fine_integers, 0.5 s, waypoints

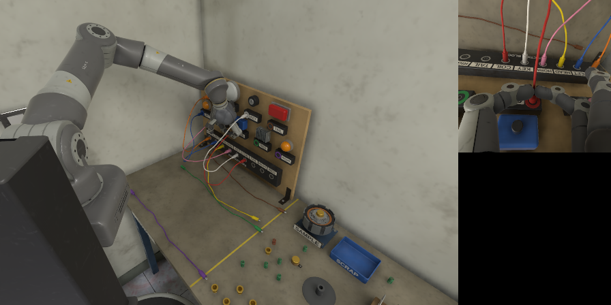R 610 -401 212, 25 -22 -94, 74 67 4, 0, tips 0 -13 158, 30 95 177, 0 10 161, -30 95 176. Base. Camera -367 -329 798, 82 -6 -58, -7 -100 0
60955,-40139,21178,11471,25656,-1480,0,0,-1344,15849,3034,9491,17657,0,963,16051,-3034,9498,17621,0,0,0

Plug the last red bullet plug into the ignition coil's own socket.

61813,-41381,21350,11439,25593,-1525,51,0,-542,15349,3034,9552,17652,0,-243,15351,-3034,9503,17615,-8,0,7
